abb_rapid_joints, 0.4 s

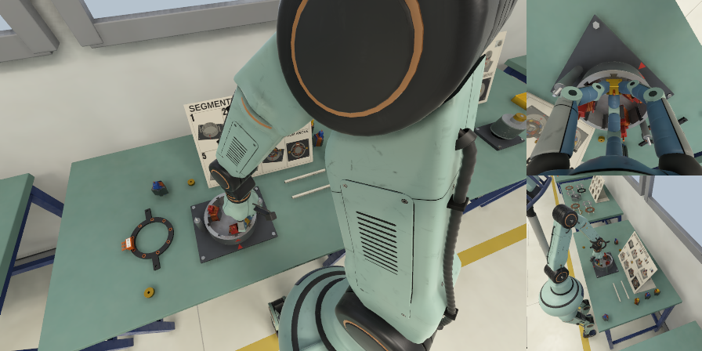R joints -27 18 134 -4 26 -70, 297 157 89, -2 -1 -100, -19 98 0, 10, tips 0 -15 147, 12 7 147, -8 4 146. Torso joints 317. Base. Camera 36 187 698, 53 -18 -83, -32 -95 0
MoveAbsJ [-27.3,17.8,134.1,-4.3,25.8,-69.8], vmax, fine, tool0;
g_MoveTo 9.7;
Set_thumb [0.0,-15.2,146.6];
Set_index [12.0,7.3,146.6];
Set_middle [-8.3,4.3,145.8];
Set_torso [317.3];
Set_base [0.0,0.0,0.0];

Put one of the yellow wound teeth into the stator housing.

g_MoveTo 31.2;
Set_thumb [0.0,-24.6,146.1];
Set_index [21.2,12.6,146.1];
Set_middle [-20.2,11.1,145.8];
Set_base [0.1,0.1,0.0];
